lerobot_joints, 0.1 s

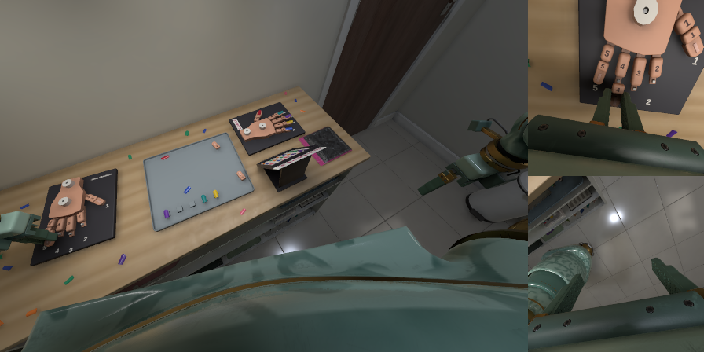R joints -46 56 57 123 115 -123 46, 236 -523 132, 0 0 -100, 0 -100 0, 110. L joints 75 91 -95 99 106 -74 -146, 342 543 54, 0 0 -100, 7 -100 0, 17. Torso joints 330. Base. Camera 133 -14 549, 48 -10 -87, -21 -98 0
{"right_j1.pos": -46.5, "right_j2.pos": 55.7, "right_j3.pos": 56.6, "right_j4.pos": 123.4, "right_j5.pos": 115.0, "right_j6.pos": -122.8, "right_j7.pos": 46.2, "right_grip.pos": 100, "left_j1.pos": 74.7, "left_j2.pos": 91.0, "left_j3.pos": -95.4, "left_j4.pos": 99.1, "left_j5.pos": 105.9, "left_j6.pos": -73.5, "left_j7.pos": -146.2, "left_grip.pos": 15, "t1.pos": 330.2, "forward.pos": 0.0, "left.pos": 0.0, "turn_left.pos": 0.0}

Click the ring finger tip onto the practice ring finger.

{"right_j1.pos": -46.5, "right_j2.pos": 55.7, "right_j3.pos": 56.6, "right_j4.pos": 123.4, "right_j5.pos": 115.0, "right_j6.pos": -122.7, "right_j7.pos": 46.2, "right_grip.pos": 100, "left_j1.pos": 74.6, "left_j2.pos": 90.6, "left_j3.pos": -95.5, "left_j4.pos": 98.7, "left_j5.pos": 105.8, "left_j6.pos": -73.2, "left_j7.pos": -146.5, "left_grip.pos": 0, "t1.pos": 330.2, "forward.pos": -0.1, "left.pos": 0.1, "turn_left.pos": 0.0}
